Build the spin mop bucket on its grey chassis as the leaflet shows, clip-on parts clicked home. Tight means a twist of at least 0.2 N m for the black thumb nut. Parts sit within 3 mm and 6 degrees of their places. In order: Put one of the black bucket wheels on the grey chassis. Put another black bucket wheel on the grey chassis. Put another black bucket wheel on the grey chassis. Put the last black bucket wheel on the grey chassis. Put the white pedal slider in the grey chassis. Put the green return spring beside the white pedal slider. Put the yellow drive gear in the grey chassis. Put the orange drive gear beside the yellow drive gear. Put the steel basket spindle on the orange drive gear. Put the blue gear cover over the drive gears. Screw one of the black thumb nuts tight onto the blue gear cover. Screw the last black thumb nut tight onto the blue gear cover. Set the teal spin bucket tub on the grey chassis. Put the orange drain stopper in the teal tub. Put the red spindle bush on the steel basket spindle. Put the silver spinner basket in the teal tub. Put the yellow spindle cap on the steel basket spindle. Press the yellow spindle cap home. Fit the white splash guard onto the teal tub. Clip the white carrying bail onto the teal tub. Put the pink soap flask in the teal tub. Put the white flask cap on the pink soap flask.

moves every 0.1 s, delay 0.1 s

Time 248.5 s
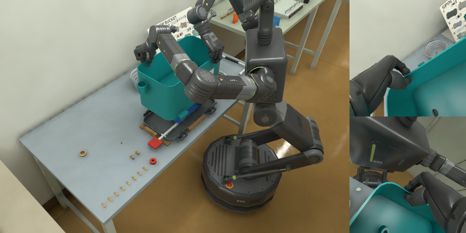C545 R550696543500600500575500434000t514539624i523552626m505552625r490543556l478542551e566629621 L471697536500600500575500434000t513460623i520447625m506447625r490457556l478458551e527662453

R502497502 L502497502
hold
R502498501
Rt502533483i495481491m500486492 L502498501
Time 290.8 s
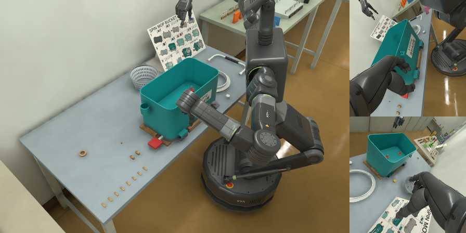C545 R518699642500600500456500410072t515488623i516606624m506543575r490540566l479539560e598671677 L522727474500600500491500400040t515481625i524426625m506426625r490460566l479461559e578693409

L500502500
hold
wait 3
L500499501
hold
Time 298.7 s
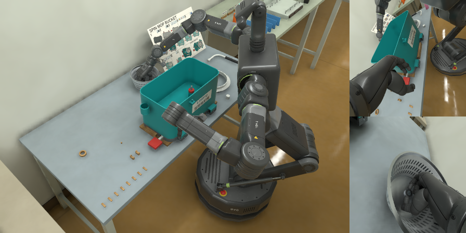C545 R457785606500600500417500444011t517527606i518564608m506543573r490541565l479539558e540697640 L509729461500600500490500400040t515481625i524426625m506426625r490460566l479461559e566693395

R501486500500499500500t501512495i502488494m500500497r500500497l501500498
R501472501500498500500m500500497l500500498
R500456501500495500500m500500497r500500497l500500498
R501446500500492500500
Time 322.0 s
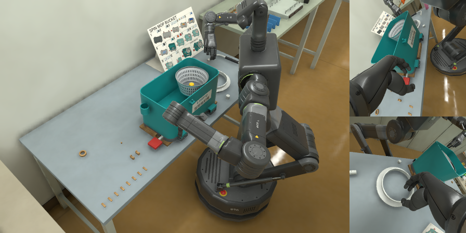C545 R559753634500600500507500400029t515525624i524569625m507569625r490540566l478539559e629706661 L510729461500600500490500400040t515481625i524426625m506426625r490460566l479461559e566692395

R501539503e495487504
R500529501500500500500e492485505
R499516500e495492503
R499505500
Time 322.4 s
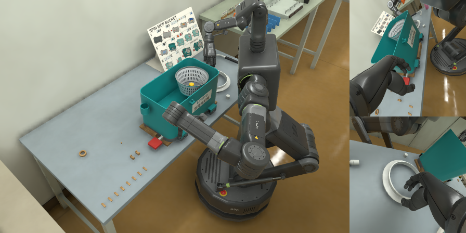C545 R560768635500600500507500400029t515525624i524569625m507569625r490540566l478539559e628702662 L510729461500600499490500400040t515481625i524426625m506426625r490460566l479461559e566694395

hold
hold
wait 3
R498500499
hold
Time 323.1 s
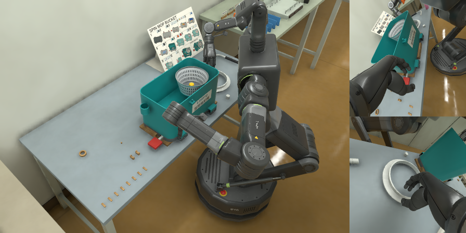C545 R560769635500600500507500400029t515525624i524569625m507569625r490540566l478539559e628702662 L510729461500600500490500400040t515481625i524426625m506426625r490460566l479461559e566693395

hold
hold
R500508500t500504500i500495500m500495500
R500516500e493491504
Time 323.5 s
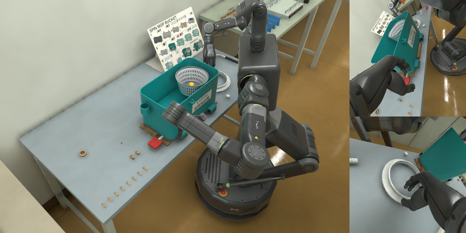C545 R560769635500600500507500400029t515525624i524569625m507569625r490540566l478539559e627702662 L510729461500600500490500400040t515481625i524426625m506426625r490460566l479461559e566693395

R500519500t500504500i500495500m500495500e490489505
R500517500t500504500i500495500m500494500e491491504
R499512500i500495500m500495500
R499506500t500503500i500495500m500494500
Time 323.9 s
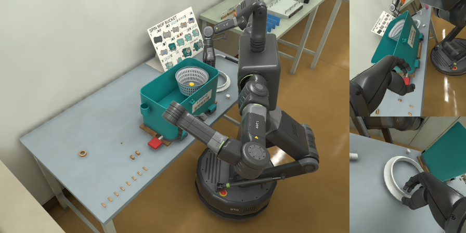C545 R560776635500600500507500400018t515530624i524563625m507562626r490540566l478539559e624699664 L510729461500600499490500400040t515481625i524426625m506426625r490460566l479461559e566693395

R500502500t500504500i500494500m500494500
Rt500504500i500494500m500494500
Rt500504500i499494500m500494500
Rt500505500i499494499m500500499
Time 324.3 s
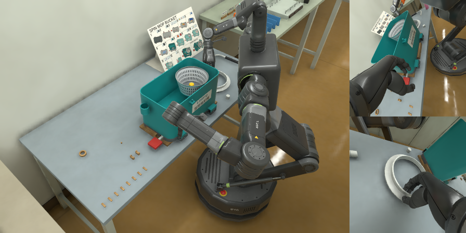C545 R560777635500600500507500400007t515533624i524556626m507556626r490540566l478539559e623698664 L510729461500600500490500400040t515481625i524426625m506426625r490460566l479461559e566693395

Rt500505500i499498499
Rt500505500
Rt500506500
Rt500504499
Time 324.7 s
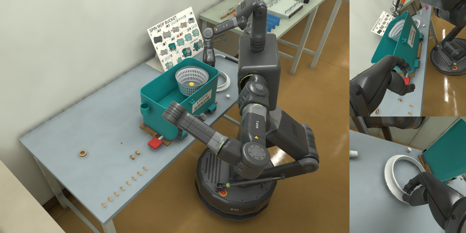C545 R560777635500600501507501400002t515537625i524554625m507555625r490540566l478539559e624698664 L510729461500600500490500400040t515481625i524426625m506426625r490460566l479461559e566693395

Rt501509497i499496499m499496499r500500499
R499494500t502515494i498491497m499493497r500500497l501501498
R500482500t502519492i498489496m499491496
R500467500r500500497l501501497
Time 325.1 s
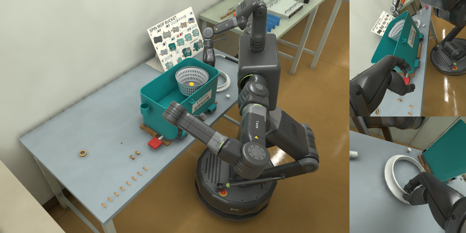C545 R560776635500600501507501400000t515540624i523553626m506554625r490540564l479539558e624698664 L510729461500600499490500400040t515481625i524426625m506426625r490460566l479461559e566693395

R500454500t502518492i497488495r500500497
R500446499m499491496l500500498
R499443500t502517493r500500497l500500498e508505496
R499444500e503505499
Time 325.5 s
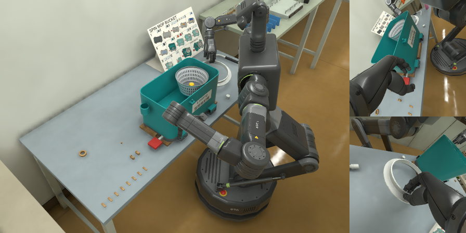C545 R560757635500600501507501400000t515541624i523553626m505554625r490540561l479540555e629699662 L510729461500600500490500400040t515481625i524426625m506426625r490460566l479461559e566693395

R499444500m500491495r500501497l500501498e498504501
R499444499
R499445499t502517493r500501498l500501498
R496445496
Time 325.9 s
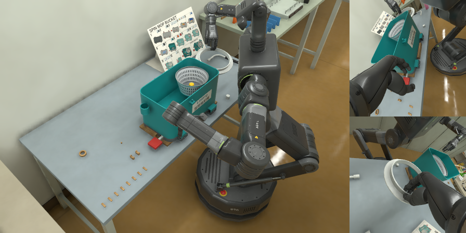C545 R560734635499600501507501400000t515541624i523553626m506554625r490541558l479541553e629700662 L510729461500600499490499400040t515481625i524426625m506426625r490460566l479461559e566693395

R493447490t501517493r499501498l500501498
R487451482
R482457473
R477466466
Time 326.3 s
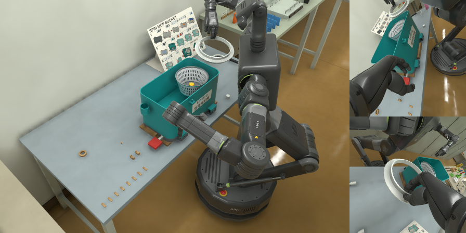C545 R557714630500600501507501400000t515541624i523553626m506554625r490542556l478542551e621696665 L510729461500600499490499400040t515481625i524426625m506426625r490460566l479461559e566693395

R473475459
R471484456
R470491455
R469496454e457479498 Le499500500
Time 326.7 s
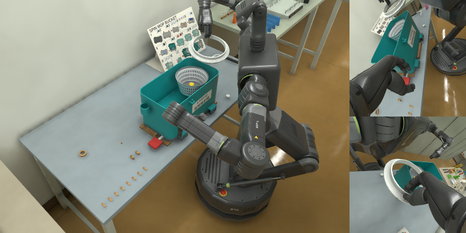C545 R546704613500600501507501400000t515541624i523553626m506554625r490542556l478542551e604689667 L510729461500600499490499400040t515481625i524426625m506426625r490460566l479461559e566693395

R469499454e457478495
R470500454
R470503454
R471508457
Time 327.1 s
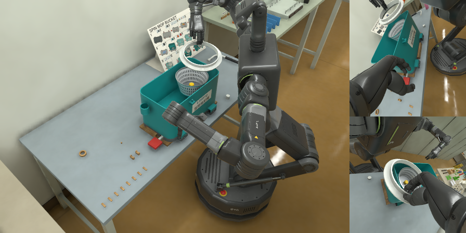C545 R534704594501600501507501400000t515541624i523553626m506554625r490542556l478542551e586681665 L510729461500600499490499400040t515481625i524426625m506426625r490460566l479461559e566693395

R474515462
R481520472499500501500
R489523484
R496519495
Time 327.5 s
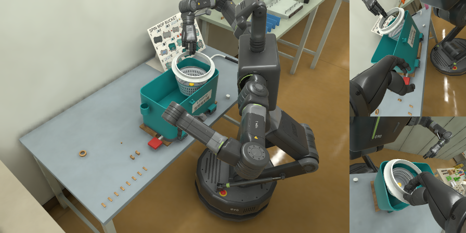C545 R525710580501600501507501400000t515541624i523553626m506554625r490542556l478542551e570677660 L509729461500600500490500400040t515481625i524426625m506426625r490460566l479461559e566693395

R499510500t501516494i498487495r500501500
hold
hold
R501499501
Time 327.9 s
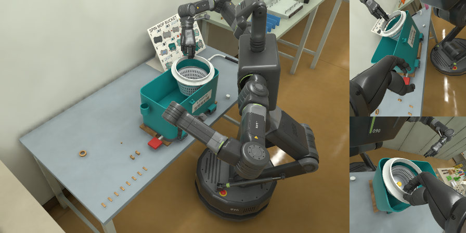C545 R524714579500600501507501400000t515540624i525552625m506554625r490543556l478542551e569679660 L510729461500600500490500400040t515481625i524426625m506426625r490460566l479461559e566693395

hold
hold
R502499501
hold
R502499501
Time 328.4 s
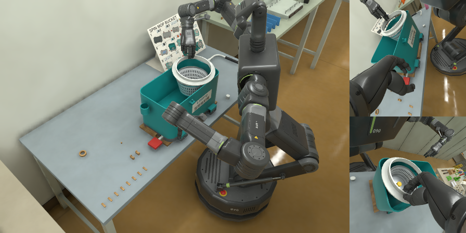C545 R524714579500600501507501400000t515540624i525551625m506553625r490543556l478542551e569679660 L510729461500600500490500400040t515481625i524426625m506426625r490460566l479461559e566693395

R501499501
hold
hold
L501484502t500494500i500505500m500505500
L502469506500499500500
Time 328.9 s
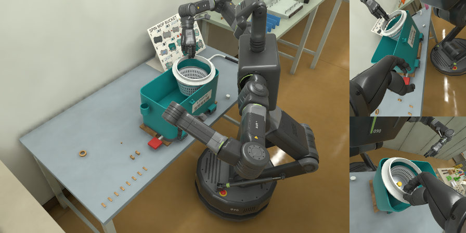C545 R524714579500600501507501400000t515540624i525551625m506553625r490543556l478542551e569679660 L510729461500600500490500400040t515481625i524426625m506426625r490460566l479461559e566693395

L504456514500498500500t500495500i500505500m500505500
L507454523500497500500t500495500i500505500m500505500
L509458534500497500500t500495500i500505500m500505500
L511466543500497500500t500498500i500501500m500502500
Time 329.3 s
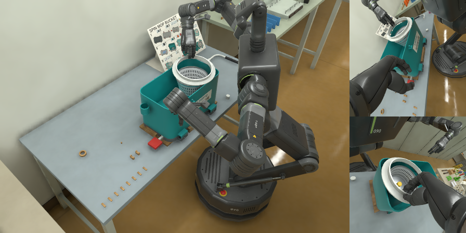C545 R524714579500600501507501400000t515540624i525551625m506553625r490543556l478542551e569679660 L511714466500600500493500400028t515475625i524432625m506432626r490460566l479461559e561690396

L513475550500497500500t501491498i499504499m500505498r500500499l500500499
Rt502517494i496488494m500491495 L514483553500497500500t500498499i500502499m500502499r500499500l500499500
L514490555500496500500t501493498i499504499m500504499r500499499l500500499e468480518
Re501496500 L514495556500496500500t500503501i500499501m500498501r500500501l500500501e468476521
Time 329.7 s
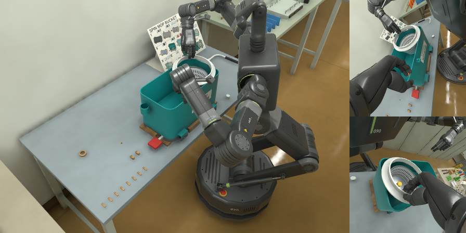C545 R524714579500600501507501400000t515540624i525551625m506553625r490543556l478542551e569679660 L515703485500600499497499400016t515468623i523436625m506437624r490460565l479461559e549684401

L515497556501497500500e468475525
L515499556501497500500
L515500555501497500500
L514499555501497501500
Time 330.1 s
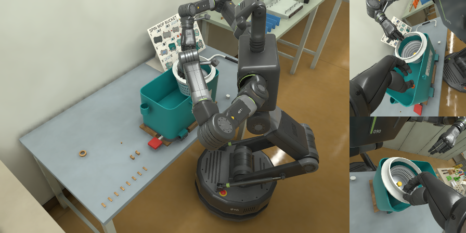C545 R524714579500600501507501400000t515540624i525551625m507553625r490543556l478542551e569678660 L521702508500600499502499400019t515470624i523435626m506436625r490460566l479461560e535674411

L514499552501497501500e472472541
L513500547501497500500e478473540
L510503536
L507505524
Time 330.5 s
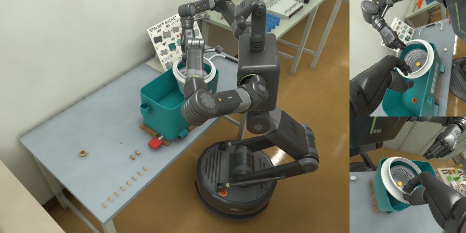C545 R524714580500600501507501400000t515540624i525551625m507553625r490543556l478542551e570678660 L526702529500600499506499400020t515470624i523435626m506435625r490460566l479461560e523662428

L503503511501499500500
L501501503
hold
Rt503517493i495487494
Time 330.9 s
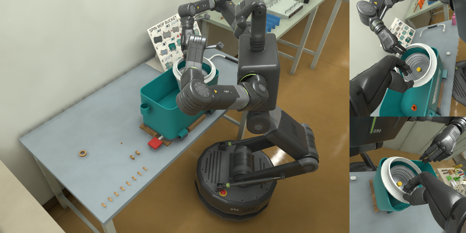C545 R524714580500600500507500400000t515540624i525551625m507553625r490543556l478542551e570678660 L527704536500600499507499400020t515470624i523435626m506435625r490460566l479461560e520660434

hold
hold
hold
L501499498
hold
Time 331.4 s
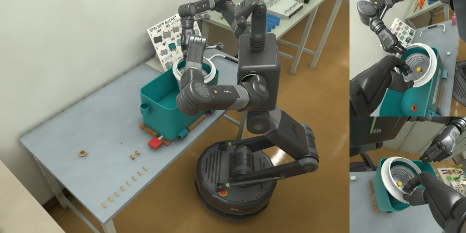C545 R524714580500600500507500400000t515540624i526551625m507553625r490543556l478542551e570678660 L527704536500600500507500400020t515470624i523435626m506435625r490460566l479461560e520660434

hold
hold
L502504499
L504511500
L505518500
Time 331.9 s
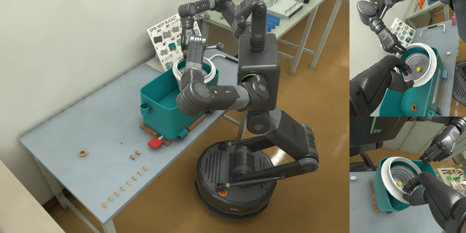C545 R524714580500600500507500400000t516540624i526551625m507553625r490543556l478542551e570678660 L527704536500600500507500400020t515470624i523435626m506435625r490460566l479461560e520660434

L506520500
L505517500
L504514500e499501502
L503516500500500501500
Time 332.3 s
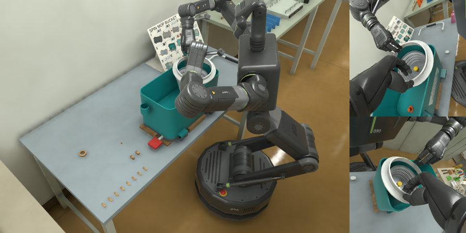C545 R524714580500600500507500400000t516540624i526551625m507553625r490543556l478542551e570678660 L529712536500600500507500400020t515470624i523435626m506435625r490460566l479461560e518663434

Rt504517494i494486493 L502520499
L501516499
L501510499
Ri498487494 L501504499
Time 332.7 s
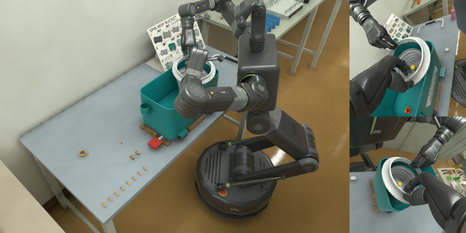C545 R524714580500600500507500400000t515540624i522552625m507553625r490543556l478542551e569678660 L530719536500600500507500400020t515470624i523435626m506435625r490460566l479461560e517664435

hold
hold
Lt500497500i500504500m500503500
Lt500495500i500506500m500505500
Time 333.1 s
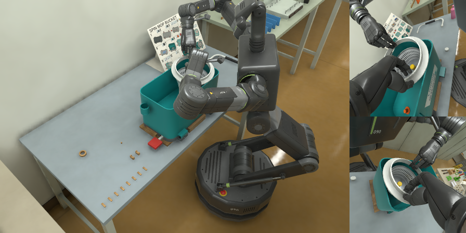C545 R524714580500600500507500400000t515540624i522552625m507553625r490543556l478542551e569678660 L530720536500600500507500400020t515470624i523435626m506435625r490460566l479461560e517665435

Lt500495500i500506500m500505500
Lt500495500i500506500m500505500
Lt500496500i500506500m500505500
Lt500496500i500507500m500505500
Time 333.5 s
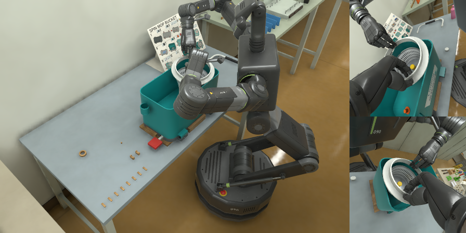C545 R524714580500600500507500400000t515540624i522552625m507553625r490543556l478542551e569678660 L530720536500600500507500400009t515465624i524442626m506441625r490460566l479461560e517665435

Lt500495500i500506499m500505500
Lt500495500i500502499m500505500
Lt500497499i499506498m500501499
Lt501490496i498509497m500504497r500500498l500500498
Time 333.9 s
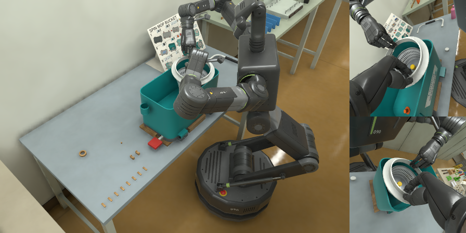C545 R524714580500600500507500400000t515540624i522552625m507553625r490543556l478542551e569678660 L530720536500600500507500400000t516462625i524446626m506446626r490460566l479461560e517665435

Lt501483492i497513495m499507495r500500497l501500497
Lt502480492i496513495m499508496
Rt503516494 Li496513495r500500497l501499497
R500500499 L500499498r500500497
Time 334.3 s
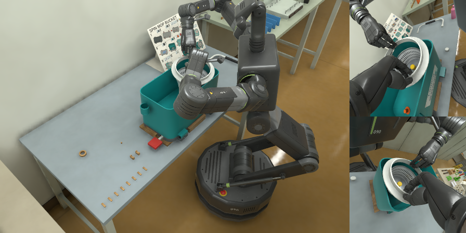C545 R524714579500600500507500400000t515540624i522552625m507553625r490543556l478542551e569678660 L530720536500600500507500400000t516460624i525447626m506448624r490460564l479461557e517665435

R498503498 L498499497l500500498
R498506497 L497499497r500500497l500500498
R499507498 L499498498
R501507499 Lt502481492r500499497l500499498
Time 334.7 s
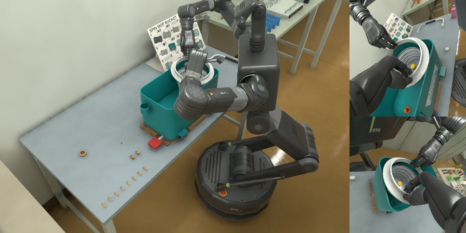C545 R523716579500600500507500400000t515540624i522552625m507553624r490543556l478542551e569679660 L529720535500600500507500400000t516460624i525447626m506448624r491460560l479460555e517665434

R501506499 L501497499
R501505499 L501498499
Lr499499498l500499498
Rt503518494i499488495
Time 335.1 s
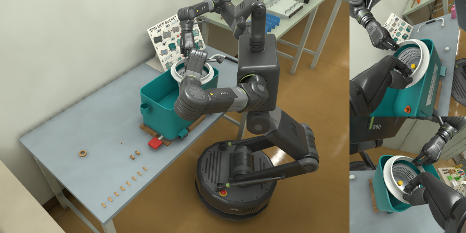C545 R523719579500600500507500400000t515539624i522551625m507552624r490543556l478542551e569680660 L529720535500600500507500400000t515460624i525448626m506448624r491459558l479459553e518665434

hold
Li496513495r500498499
hold
hold
hold
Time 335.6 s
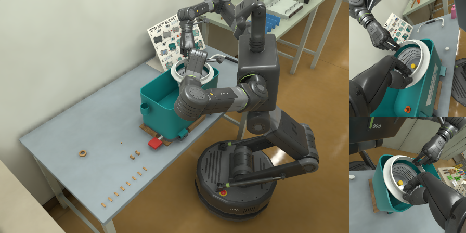C545 R523719579500600500507500400000t516539625i525551625m507552624r490543556l478542551e569680660 L529720535500600500507500400000t515460624i524448626m506448625r490457556l478459551e518665434

R501498498
hold
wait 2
R501503499 L501502500
R501506499 L501506500
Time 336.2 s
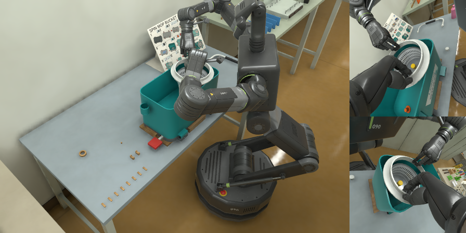C545 R523719579500600500507500400000t516539625i525551625m507552624r490543556l478542551e568680660 L529720535500600500507500400000t515461624i524448626m506448624r490457556l478459551e518665434

R501508499 L501508500
R501507498 L501508499
R501509498 L501511498
R501512498 L501513498
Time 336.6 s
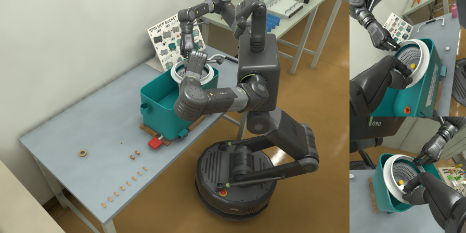C545 R523721579499600500507500400000t516538625i525550625m507551624r490543556l478542551e569681660 L529721536499600500507500400000t515461624i524448626m506448624r490457556l478459551e517666434

Rt502522491i497493497m499494497 L501514498
R501512499500499499500
hold
hold
R501506498 L501508499
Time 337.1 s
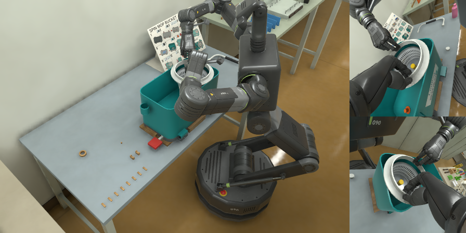C545 R523721579499600501507501400000t515538625i524550625m507551624r490543556l478542551e568681660 L529721536499600500507500400000t515461624i524448626m506448624r490457556l478459551e517666434

R501501498 L501503499
R501498498 L501499499
R501496498 L501497499e502495498
R502496498
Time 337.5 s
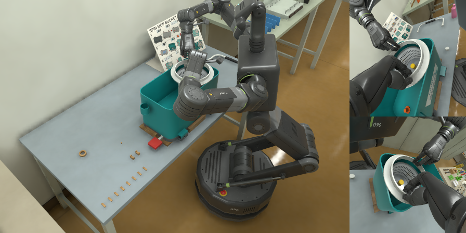C545 R523721579500600501507501400000t516538625i524550625m507551624r490543556l478542551e568681660 L528721536500600499507499400000t515461624i524448626m506448624r490457556l478459551e517666434

R502496498 L502497499
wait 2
R501497498t501511496i498496498m499497498 L501498499t501490497i499506498m500504498
R501498498t499500500i500499500m500499500 L501499499t500499500i500501500m500501500
Rt500499500i500501500m500501500 Lt500501500i500499500m500499500
